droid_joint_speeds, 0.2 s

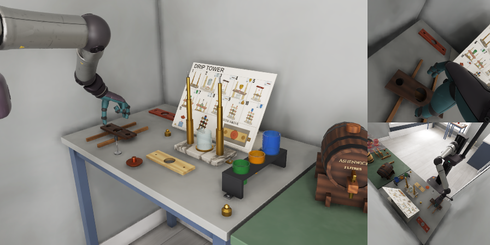R joints -10 98 61 64 51 -55 -86, 596 378 74, 0 -1 -100, 100 9 0, 86, tips 15 -4 124, 24 97 125, 6 98 126, -10 41 66, -21 39 60. Torso joints 858. Base. Camera 26 -796 526, 58 73 -36, 77 -64 -4

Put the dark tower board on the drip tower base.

[-0.04, 0.10, -0.05, -0.10, -0.06, 0.08, 0.05, 0.22, 0.000, 0.038, -0.001, 0.000, -0.034, -0.003, 0.000, -0.023, -0.004, 0.000, 0.000, 0.000, 0.000, 0.000, 0.000, 0.000, 0.000, 0.000, 0.00]
